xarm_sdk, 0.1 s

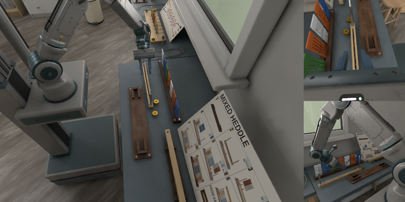R 500 47 99, -3 -71 -70, -100 4 0, 33. Camera 409 -678 790, 10 60 -79, 98 -18 -1
arm.set_servo_cartesian([500.2, 47.3, 99.3, 179.8, -45.4, -92.1])
arm.set_gripper_position(253)

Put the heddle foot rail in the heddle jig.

arm.set_servo_cartesian([500.8, 48.1, 92.5, 180.0, -43.7, -92.1])
